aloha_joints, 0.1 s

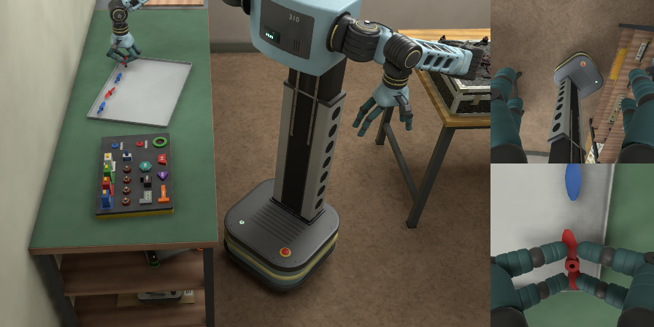R joints 96 105 -127 75 -83 59 -153, 234 -667 878, 0 0 -100, 53 -85 0, 6, tips 19 -11 109, 19 11 109, -19 11 108, -19 -11 109. L joints 98 118 -68 135 -71 113 -17, 234 420 1174, 0 0 -100, 80 -60 0, 112, tips 19 66 131, 19 -66 131, -19 -66 131, -19 66 131. Torso joints 785. Base. Camera 1289 817 2046, -56 -45 -70, -65 76 3
[1.702, 2.060, -1.187, 2.356, -1.247, 1.965, -0.300, 1.00, 0.019, 0.066, 0.131, 0.019, -0.066, 0.131, -0.019, -0.066, 0.131, -0.019, 0.066, 0.131, 1.668, 1.833, -2.215, 1.316, -1.443, 1.032, -2.668, 0.06, 0.019, -0.011, 0.109, 0.019, 0.011, 0.109, -0.019, 0.011, 0.108, -0.019, -0.011, 0.109, 0.785, 0.000, 0.000, 0.000]

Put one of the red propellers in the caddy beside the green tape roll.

[1.702, 2.060, -1.188, 2.355, -1.247, 1.964, -0.301, 1.00, 0.019, 0.066, 0.131, 0.019, -0.066, 0.131, -0.019, -0.066, 0.131, -0.019, 0.066, 0.131, 1.636, 1.883, -2.052, 1.506, -1.562, 1.150, -2.525, 0.05, 0.019, -0.011, 0.108, 0.019, 0.011, 0.108, -0.019, 0.010, 0.108, -0.019, -0.010, 0.108, 0.785, 0.000, 0.000, 0.000]
